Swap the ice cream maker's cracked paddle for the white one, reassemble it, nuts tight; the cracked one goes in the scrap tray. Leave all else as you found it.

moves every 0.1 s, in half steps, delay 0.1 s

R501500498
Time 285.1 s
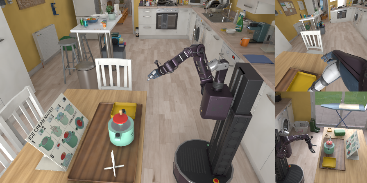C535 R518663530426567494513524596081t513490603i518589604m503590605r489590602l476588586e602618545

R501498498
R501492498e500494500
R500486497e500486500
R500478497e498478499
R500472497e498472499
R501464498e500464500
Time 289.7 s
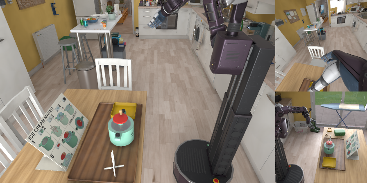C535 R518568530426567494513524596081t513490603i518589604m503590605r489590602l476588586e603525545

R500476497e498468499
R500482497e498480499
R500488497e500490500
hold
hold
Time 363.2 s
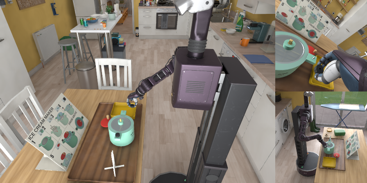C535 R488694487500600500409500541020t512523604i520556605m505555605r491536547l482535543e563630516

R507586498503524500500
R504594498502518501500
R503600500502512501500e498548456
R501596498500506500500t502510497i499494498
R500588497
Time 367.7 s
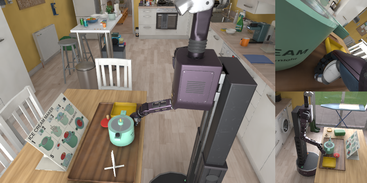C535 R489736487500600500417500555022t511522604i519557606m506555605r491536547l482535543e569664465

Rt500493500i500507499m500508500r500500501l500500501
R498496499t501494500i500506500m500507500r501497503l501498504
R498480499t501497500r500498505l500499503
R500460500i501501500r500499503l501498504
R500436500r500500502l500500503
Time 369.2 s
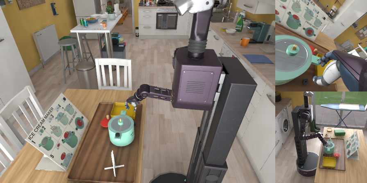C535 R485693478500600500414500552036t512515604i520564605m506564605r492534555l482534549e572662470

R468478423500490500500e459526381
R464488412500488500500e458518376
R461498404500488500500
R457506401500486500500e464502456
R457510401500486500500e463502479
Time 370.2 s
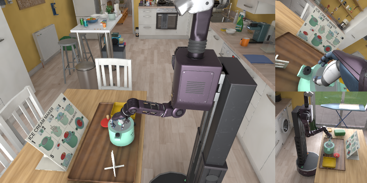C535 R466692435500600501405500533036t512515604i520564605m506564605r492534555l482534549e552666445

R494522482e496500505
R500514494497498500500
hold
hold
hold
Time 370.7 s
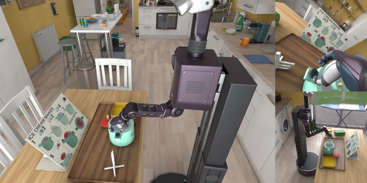C535 R465696431500600500405500530036t512515604i520564605m506564605r492534555l482534549e550666446

hold
hold
hold
R500504500502512501500e497500500
R501508498502524501500e493500496
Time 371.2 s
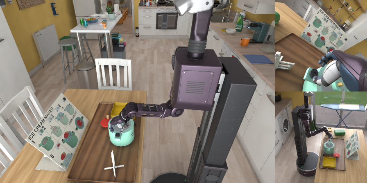C535 R465696431500600500405500531036t512515604i520564605m506564605r492534555l482534549e550666446

R503512500500536500500e496498473
R501514498500540500500e501496449
R503520497500532500500e500496463
R503526497500518500500e495498496
R500526500500508500500e494500516
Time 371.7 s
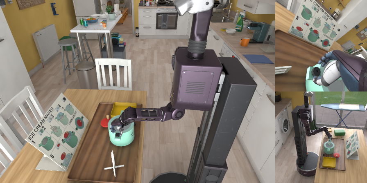C535 R466700431500600500417500556036t512515604i520564605m506564605r492534555l482534549e549666440

R500524503e495502519
R500514500
hold
hold
hold
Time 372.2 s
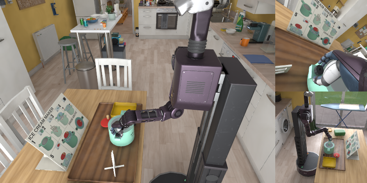C535 R466703431500600500418500557036t512515604i520564605m506564605r492534555l482534549e549666443

hold
Rt500505500i500496500m500495500l501499501
R501498498501498498500e498500509
Ri500496500m500495500
R500498497t500504500i500496500m500495500
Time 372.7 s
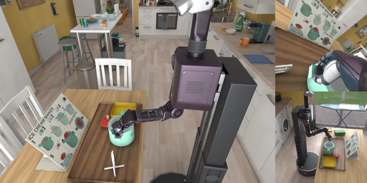C535 R466703431500600500418500557028t512519604i520560605m506560605r492534555l482533550e549666443

R500500497500498500500i500496500m500495500
Rt500504500i500496500m500495500
R501500498t500499500i500496500m499500500
R501500498500494500500t500503499i500499500m499498499
R501500498500478500500t501509498i499497499m500495498r500500498l500500499
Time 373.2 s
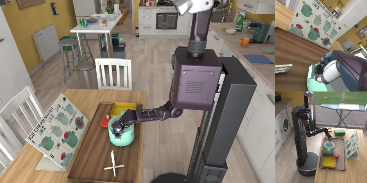C535 R466703431500600500417500556023t512521605i520556605m505557606r492534555l482533550e548666444

R500500497500454500500t501511498i499496499m500494498l500500498e504502561
R500500497500422500500i499495499r500500497e495496608
R500500497500394500500i499494499m500494498l501500498
R500500497498378499500t501510497r500500498l501500498
R500500497498376499500t501511497i499493498m500493498r500500498
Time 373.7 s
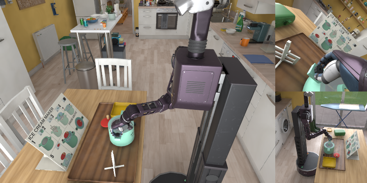C535 R466703431500600501400500499021t513523604i520557605m505556605r492533552l482533548e548665463

R501500498498376499500t501513497r500500498l500500498
R501500498497378497500t501514496i499493498m500492497r500500498l500500498
R501500498498378496500r500500498
R500498500498378499500r500501498l500501498
R500498500498378499500e411456493
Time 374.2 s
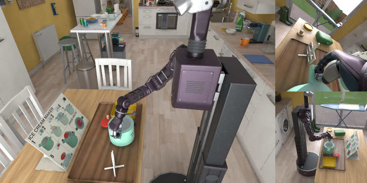C535 R466703431500600502452501412020t512523604i519556605m505555605r492533550l482533545e529650490

R501498498498376499500
R501498496497374497500e399458449
R501498496498378499500r500501499l500501499e390438447
R500498497500400500500e405436449
R500498500500428500500e431448455
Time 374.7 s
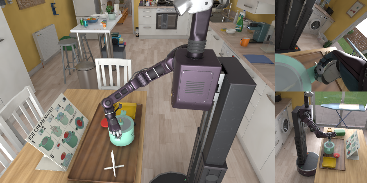C535 R466703431500600500552500415020t512523604i519556605m505555605r492535548l482534543e506638483

R500498500501460498500t501512496m500494498r499501499
Rt501514496
Rm500493498
Rt500511497i500494498m500494498
Rt500512497i500493498m500493498
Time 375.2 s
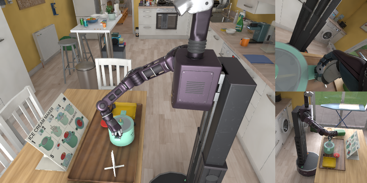C535 R466703431501600500571500430020t512523604i519557605m505556605r491536547l482535543e497631477

R501498498t500506499i500496499m500496499
Rt501500500i499500500m500499500
R501498498499514502500t500498500i499502500m500502500e500490516
R501500498499536502500t500496500i499504500m500504500
R503500500502564501500t500494500i500506500m500507499r500500501l500500501
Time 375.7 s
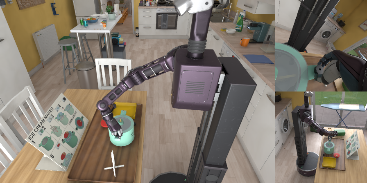C535 R466703431500600500567500426024t512521604i519558605m505557606r491536547l482535543e497631478

R503500500502594501500r501497503l501498502
R503498500500612500500r500499505l500498504
R503498497499616502500m500501500r500499503l500499503
R504498495499614502500r500500502l500500502e570522554
R504498493497608500500i500499500r500500502l501500501e590558526
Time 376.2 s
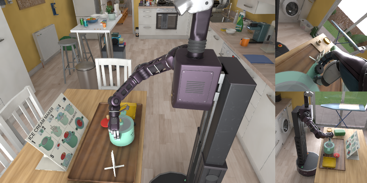C535 R466703432500600502489502401035t512516604i520564605m505564605r491534551l482533546e508631494

R502498494499608502500l501500501e602582500
R501500498500616503500r500500502l500500501
R498500499502622504500r500500502l500500501
R497498497502624504500l500500501
R498498499503622503500r500500502l500500501
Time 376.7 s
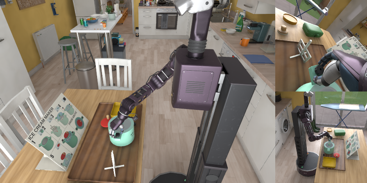C535 R466703431501600500412501453035t512515604i520563605m505564605r492534554l482533548e530649493

R500500500502604501500r500500501l500500501
R500500500502584501500l500500501
R500500497503572503500
R498498496503568503500e544538367
R500500497502566501500e559532327
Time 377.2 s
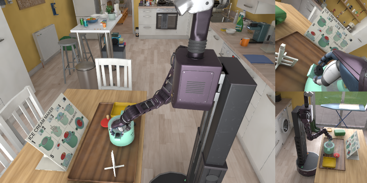C535 R466703431500600500404500529035t512515604i520563605m505564605r492534555l482533549e540662471

R506504500503556497500e549516343
R506504500504532498500
hold
hold
hold
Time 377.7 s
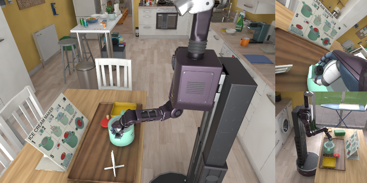C535 R466703431500600500417500556035t512515604i520563605m505564605r492534555l482533549e548666444

R503500497
hold
Rt500505500i500495500m500495500
hold
R500502500i500495500m500495500
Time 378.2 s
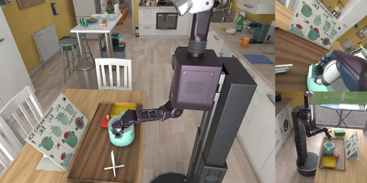C535 R466703431500600500417500556030t512518604i520560605m505561605r492534555l482533549e548666444

R500502500500498500500t500504500i500495500m500495500
Ri501500500m500495500
Rt500504500i500501500m500498500
R501500498498498499500t501503499i500497499
Rt501508498i499494499m500496498r500500498l501500499
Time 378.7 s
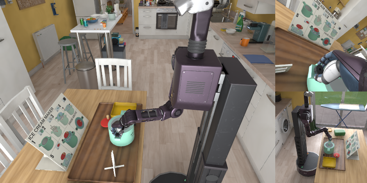C535 R466703431500600500417500556023t512522605i520558606m505557606r492534555l482533549e548666444

R501500498500490500500m500495498l501500498
R501500498502472501500t500508498i499494499m500494498r500500497
R501500498500446500500l501500498e501500577
R501500498500414500500t500508498r500500498l500500498
R501500498498388499500t500510497i499493498r500500498e476476647
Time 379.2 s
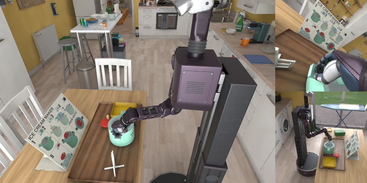C535 R466703431500600500405500532021t513523604i520557606m505556605r492534552l483533547e549666451

R501500498498376499500t500511497m500493498r500500498l500500498
R501500498498376499500t500512497i499492498r500500498
R501500498498376499500r500500498l500501498
R501500498498378499500m499493497r500501498
R503500500497378497500i499493498
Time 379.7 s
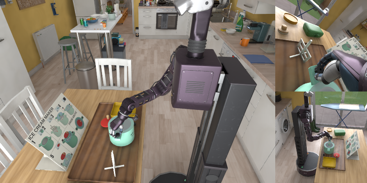C535 R466703431500600501425501434020t512523604i520556605m505556605r492534549l482534544e538656485

R502500501497378497500e409444518
R500500500498378499500
R501498498498376499500r500501499l500501499
R503498497498376499500e400458448
R501498496498384499500e397442445
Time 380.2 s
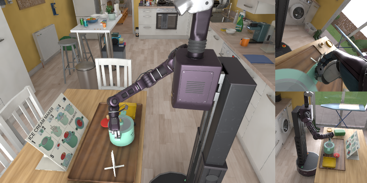C535 R466703432500600500520500402020t512523604i520555605m504556605r492535548l482535543e515643488

R500498497500408500500e413440451
R501498498500438500500t501513496i499495499m501494498r499501499e443456460
R501498498500468500500
hold
hold
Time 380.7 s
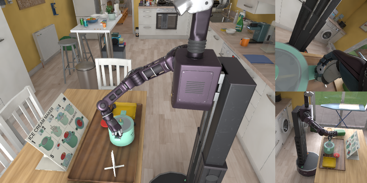C535 R466703431500600500571500430020t513523604i520555605m505556605r491536547l482535543e498632478

Rt500511497m500495498
R501498498500504500500t500504499i500498499m500498499e496492507
R501498498500524500500t500499500i500501500m500501500e503488524
R501500498502550501500t500497500i500503500m500503500
R503500500502582501500t500495500i500505500m500504500
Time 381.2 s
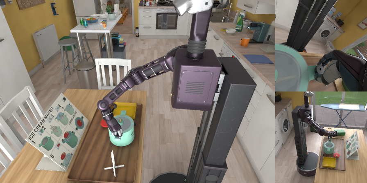C535 R466703432500600500564500423023t512522604i520557605m505558605r491536547l482535543e497631479

R503500500500604500500t500494500i500507500m500505500r500499503l500499503
R503498500500612500500i500505500
R501498498499610502500i500502500r501498504l501498505
R504498495499606502500r500499504l500500503e569528542
R502498494499604502500r500500503l500500502e588560519
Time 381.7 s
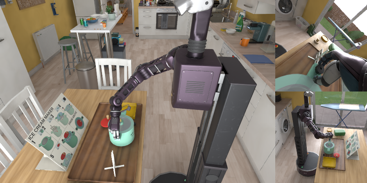C535 R466703432501600501481501402035t512516604i520563605m505563605r492534551l482533547e509632495

R503500497499608502500r500501503l500500501
R501500498500616503500r500500502l500500501
R498500499503620503500
R497500497503626503500l501500501
R497500500503620503500r500500501
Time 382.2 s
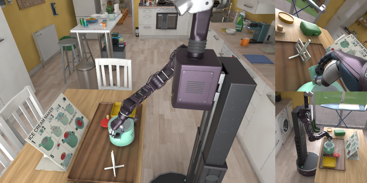C535 R466703431501600500409501458035t512515604i520563605m505563605r492534555l481534549e530649492

R500500500502604501500
R500498500502588501500e530544400
R497498497503580503500l500499501e553548354
R498500499504572501500e565540317
R507504498504562498500e553520328
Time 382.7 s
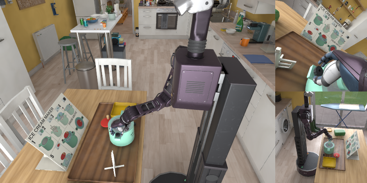C535 R465702431499600498407500537035t512515604i520563605m505563605r492534555l482533550e542664466

R508504499504538498500
R504504501504516498500e508498460
hold
hold
R501500498500500500500
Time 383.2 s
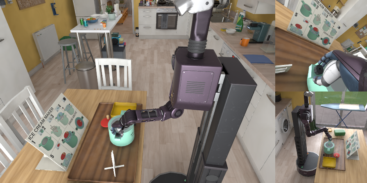C535 R466703432500600500418500557035t512515604i520563605m505563605r492534555l482532550e549666443

hold
Rt500504500i500495500m500496500
hold
R498500499500498500500i500495500m500496500
R498500499t500503500i500495500m500496500
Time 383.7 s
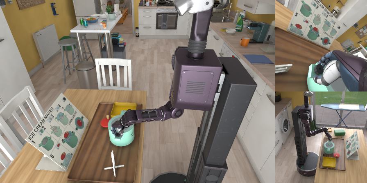C535 R466703431500600500418500557028t512518604i520559605m505560605r492534555l482532550e549666443

Rt500503500i500495500m500496500
Ri500499500m500496501
R501500498500498500500t500503500m500496500
Rt501500500i499497499m500500499
R501500498500494500500t501506499i499494499m500498498r500500499l500500499e498502514
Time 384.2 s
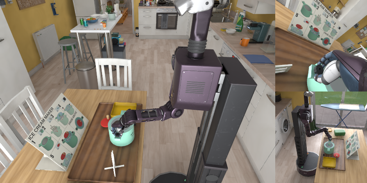C535 R466703431500600500417500556023t512521604i520557606m505556606r492534555l482532550e549666444

R500500497500476500500t501509498i499492498m500495498r500500497l501500498
R498500499500450500500
R500500500500418500500t500509498l501500498
R501500498500392500500r500500498l501500498e486484635
R500500497500380500500t500510498r500500498
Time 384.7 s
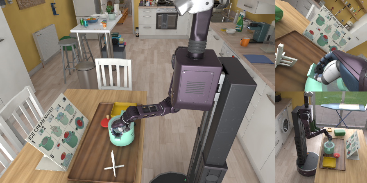C535 R466703431500600500402500518021t513522604i520556605m505555605r492534553l483533548e549666455

R501500498498378499500t501511497i499492498m500495498r500500498l500500498
R501500498498378499500t501512497i499491498m500494498r500500498l500500498
R501500498498378499500t501513497r500500498
R503500500497378497500r500500498l500501498
R503500500497378497500r500501498e407442526
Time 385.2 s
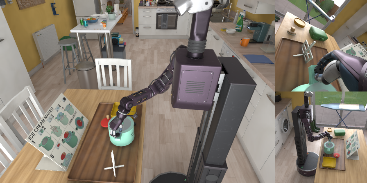C535 R466703431500600501436501423020t512522604i520555606m505555605r492534550l482533545e535654487

R503500500498378499500
R501500498498374499500
R503500497498376499500e397452455
R503498497498382499500t503512496r500501499l500501499e392436451
R503498500500402500500e409436452
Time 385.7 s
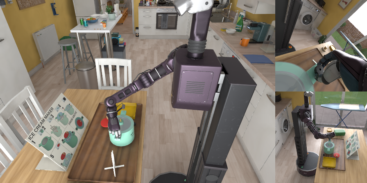C535 R466703431500600500536500407020t511522604i520555606m505555605r492535548l482534544e511642485

R502498501500430500500t503512497i499493498m500496498e435452456
R502498501502462501500t502510498i499494498m500496499r499501499l500501500
Rt502511497i499493498m500495498
Rt502512497i499491498
R502500501500500500500t502513497m500494498
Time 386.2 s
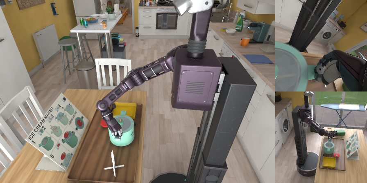C535 R466703431500600500571500430020t512522604i520555606m505555605r491536547l482535543e497632477

hold
Ri499491497
Rt503512497
Rt501506499i499496499m500497499
Rt500499500i500501500m500501500e498494506
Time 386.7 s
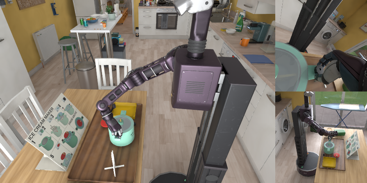C535 R466703431501600500572499430020t512522604i520555606m505555605r491536547l482535543e497632477

R503500500502516501500t500498500i500503500m500502500e500490518
R503500500502540501500t500496500i500504500m500504500
R503500500500570500500t501493500i500508500m500507500r500499502l500499502
R501500498499600502500t501495500i500506500m500507500r500499503
R501500498499612502500m500504500r500498506l501498505
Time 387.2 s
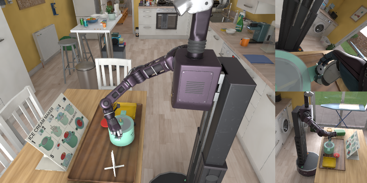C535 R466703432501600501546500411033t512517604i520562606m505562605r491535548l481535544e500631483

R503498497499612502500t501500500i500500499m500501500l500500503
R502496494499606502500m500499500r500500503l500500503e560512550
R502496491499606502500r500500502e579542530
R502496491499608502500e591568506
R500496494499616502500r500500502l500500501e596582482
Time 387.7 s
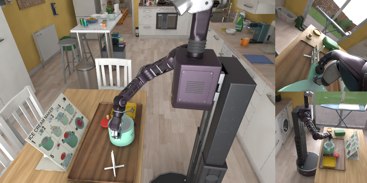C535 R466704432502600501456502410035t513516604i520563605m505563605r491534554l481534548e515635497

R497496497499622504500
R497496497499624504500r500500501
R496496499500624506500
R497496500502610504500l501499500
R498496499502594504500
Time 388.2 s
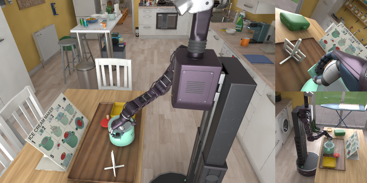C535 R466703431501600499401501490035t513516604i520563605m505563605r491534555l481534549e536656485

R495494496502580504500e534542388
R496494499500574503500l500500501e556542340
R499498502502570501500e561528319
R506502502503552500500e543510359
R505502504504528501500
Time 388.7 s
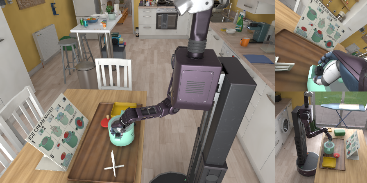C535 R466703431501600499414501551035t513516604i520563605m505563605r491534555l482533550e547666452

hold
hold
R500500500500500500500
hold
hold
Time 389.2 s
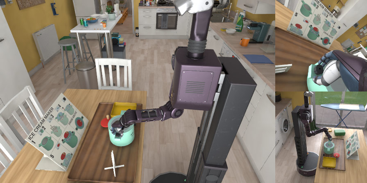C535 R466703431500600500418500557035t513516604i520563605m505563605r491534555l482533550e549666443

Rt500504500i500496500m500495500
hold
R498498499t500504500i500496500m500495500
R498498499502498501500t500504500i500496500m500495500
Rm500495500
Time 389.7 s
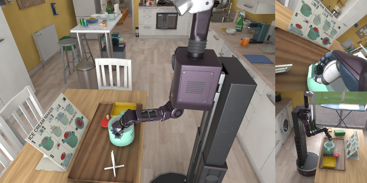C535 R466703431500600500418500557026t513520604i520559605m505558605r491534555l482533550e549666443

R501500498500498500500t500503500i500496500m500495500
Rt500499500i500496500m500500499
R501500498500494500500t500502500i499500500m500498499
R500500497500478500500t500508498i499498499m500495498r500500499l501500499e501502533
R500500497500454500500t501513497i499495499m500492498r500500497l501500498
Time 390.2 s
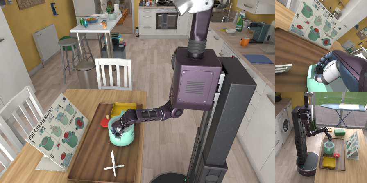C535 R466703431500600500416500554023t513521604i520557605m505556605r491534555l482533550e549666444

R498500499500420500500t500509498m500493498
R498500499500394500500l501500498
R500500497500382500500r500500498l500500498e469470649
R501500498498378499500t501510497r500500498
R501500498498376499500t501512496i499495498m500493497r500500498l500500498
